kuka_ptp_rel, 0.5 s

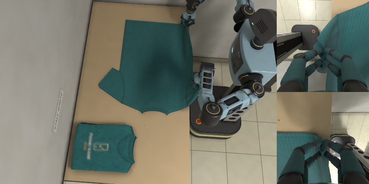R joints 101 96 -118 123 -101 76 29, 342 -398 57, -1 -1 -100, -100 0 1, 0, tips 19 -9 129, 19 8 129, -19 9 129, -19 -8 129. L joints 105 39 -112 139 -92 73 98, 284 96 111, 0 0 -100, 100 0 0, 0, tips 19 9 129, 19 -6 128, -19 -8 129, -19 8 129. Torso joints 684. Base. Camera 623 810 1651, 1 -38 -92, -100 -7 1

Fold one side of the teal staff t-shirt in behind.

R: PTP_REL {A1 0.15, A2 -6.85, A3 1.11, A4 -6.55, A5 5.15, A6 2.75, A7 -0.78}
R: GRIP(0.0)
L: PTP_REL {A1 0.20, A2 -0.12, A3 3.37, A4 -11.27, A5 7.89, A6 3.08, A7 -12.06}
